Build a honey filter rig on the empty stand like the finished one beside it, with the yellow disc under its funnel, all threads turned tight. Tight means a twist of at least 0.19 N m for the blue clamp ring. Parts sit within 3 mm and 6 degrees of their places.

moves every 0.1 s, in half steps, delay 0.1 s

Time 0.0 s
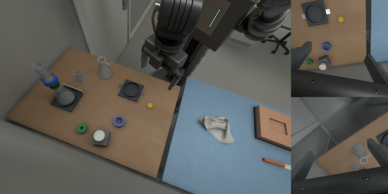C563 R480596421500600500573500431110e482516484 L523593315500600500573500431110e584524338

hold
B500500505
B500500517
B500500533
R503500495 L505500496 B500500548
B500500560
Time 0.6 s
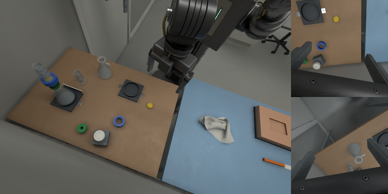C563 R481596414500600500577500436110e480516478 L531593310500600500577500436110e589524337

R503498495 L505500496 B500500568
B500500571
B500500570
B500500563
B500500552
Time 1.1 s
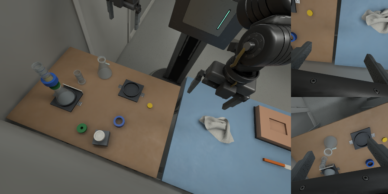C563 R494596380500600500591500459110e475515440 L570593294500600500591500459110e620524336

B500500539
B500500524
R497500505 L496498501
L494500502
hold
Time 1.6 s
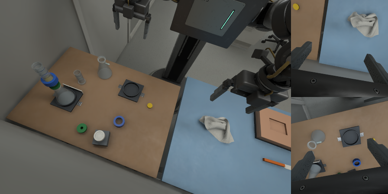C563 R500596372500600500594500466110e476515430 L582593292500600500594500466110e628524338

hold
hold
hold
hold
hold
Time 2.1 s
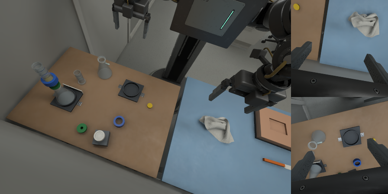C563 R500596372500600500594500466110e475515430 L581593292500600500594500466110e628524338

R479516500504484499465
R457534496510468497500
R427558494516448497500
R408572494518436499500
R398580493521426500500
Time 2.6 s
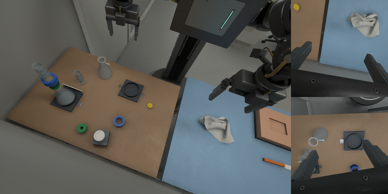C563 R490603371501600508599500490086e474518427 L581593292500600500594500466110e628524338

R396582493522424504500
R400580492521426506500
R408578494517434508500
R434570494510454507500
R463556496506476505500e484538473
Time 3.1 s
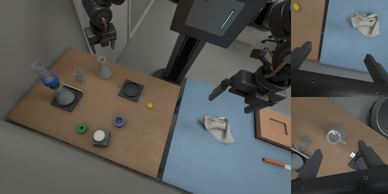C563 R465624369489597522588499548075e473527410 L581593292500600500594500466110e628524338

R487532500501490504500e484530488
R496512501
hold
R502498499500500500500
hold
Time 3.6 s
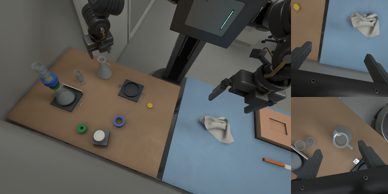C563 R463628369486597522585500552075e471531409 L581593292500600500594500466110e628524338

hold
R499522504
R499544511
R496560516
R494562514
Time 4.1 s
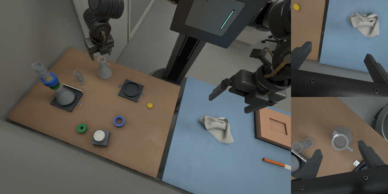C563 R463634370486597522585500552075e470533408 L581593292500600500594500466110e628524338

R493554512
R497542509
R497526505
R499514504500500500460
R500504500500500500460
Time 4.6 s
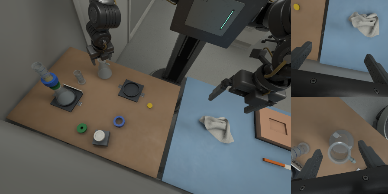C563 R462644373487597522585500552070e466540407 L581593292500600500594500466110e628524338

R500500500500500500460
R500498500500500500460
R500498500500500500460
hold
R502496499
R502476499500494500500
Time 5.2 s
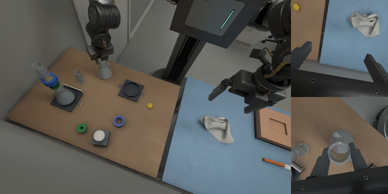C563 R462645373487597522585500552039e466540407 L581593292500600500594500466110e628524338

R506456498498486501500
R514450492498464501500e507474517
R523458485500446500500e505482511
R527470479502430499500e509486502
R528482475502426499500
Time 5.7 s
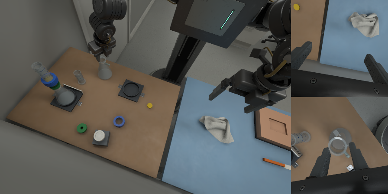C563 R465636371481597517569500573040e468535409 L581593292500600500594500466110e628524338

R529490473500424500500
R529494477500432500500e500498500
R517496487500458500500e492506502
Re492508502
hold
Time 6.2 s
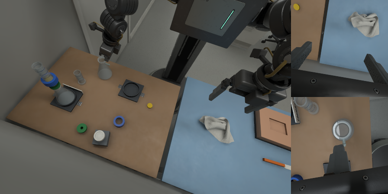C563 R471634366475597507525500597000e469533409 L581593292500600500594500466110e628524337

R500500500
hold
R500500500500500500540
R500500500500500500540
R500500500500500500540
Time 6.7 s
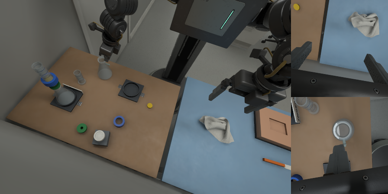C563 R470634366475597507525500597006e469534409 L581593292500600500594500466110e628524337

R500500500500500500540
R501500502498500501540
R501500502498500501533
R500500500500500500500
hold
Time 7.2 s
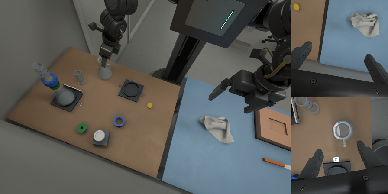C563 R470634366475597506525500597075e469534410 L581593292500600500594500466110e628524337

hold
hold
hold
R489482514500514500500
R480468523500526500500
R474476524500526500500
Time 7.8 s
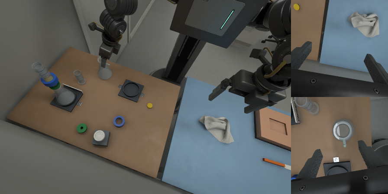C563 R469632367476597508530500595075e468532412 L581593292500600500594500466110e628524337

R477502521500520500500
R477540515
R478566511501506502500
R481570508
R487554506
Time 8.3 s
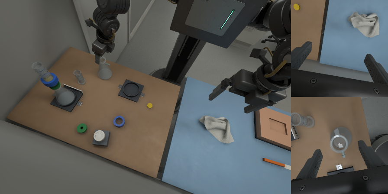C563 R464636371477597511541500591075e465536413 L581593292500600500594500466110e628524337

R493530504
R497514503500500500460
R501504502500500500460
R500502500500500500460
R500500500500498500460
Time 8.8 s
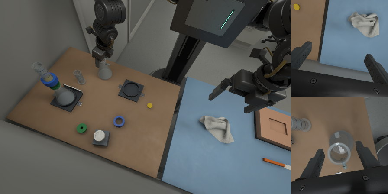C563 R462644372476596511542500591058e464541411 L581593292500600500594500466110e628524337

R500498500500500500460
R500498500500500500490
R502494499498500501490
R504478499500494500490
R507458496500486500500
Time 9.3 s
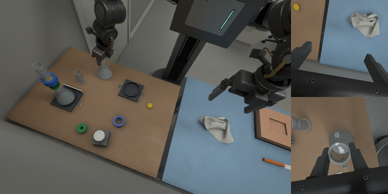C563 R462644372476597511541500591039e464541411 L581593292500600500594500466110e628524337

R514452490500466500500e508472519
R522456481500446500500e506476519
R528468475500432500500
R532480474500426500500
R534488473500424500500
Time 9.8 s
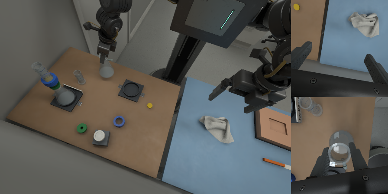C563 R466635368474597501504500600039e465535415 L581593292500600500594500466110e628524338

R534492473500424500500
R534492473500426500500
R536492475500426500500
R536492475500424500500
R536492475500424500500e488508516
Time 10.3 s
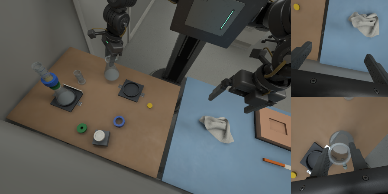C563 R475633362478597486444500583039e466533417 L581593292500600500594500466110e628524338

R536492475500424500500
R536494475500424500500
R537496477500424500500
R537494477500426500500
R539494478499424498500
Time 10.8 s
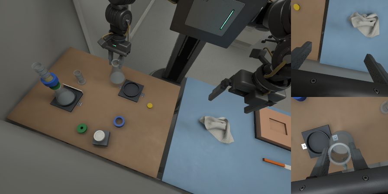C563 R483632356491597476406500533039e464534419 L581593292500600500594500466110e628524338

R539494478499424498500
R537496479500424500500
R537496479500424500500
R537496479500424500500e501508483
R538496480500424500500
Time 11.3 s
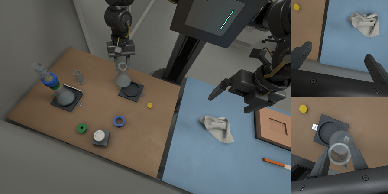C563 R493631350508597476404500471039e464535418 L581593292500600500594500466110e628524338

R538498480498424501500
R537500483498426501500
R535504484500430500500
R531508485500436500500
R524514489500450500500
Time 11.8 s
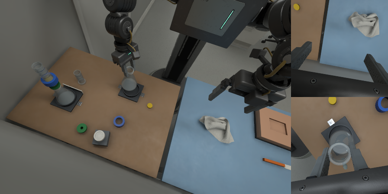C563 R502632345521597485443500418039e468535409 L581593292500600500594500466110e628524338

R515518494500466500500
R508514498500482500500
hold
hold
hold
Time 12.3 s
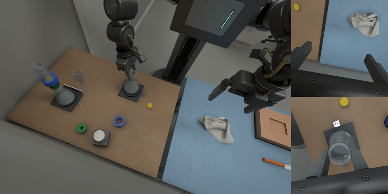C563 R504634344524597489457500410039e469536406 L581593292500600500594500466110e628524338

hold
R500508500
R498516499
R498518501
R500512500
R502508499
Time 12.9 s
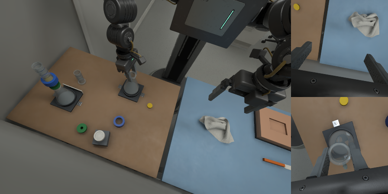C563 R504637344523597489456500410039e469537405 L581593292500600500594500466110e628524338

R502508499
R500506500
R500506500
hold
hold
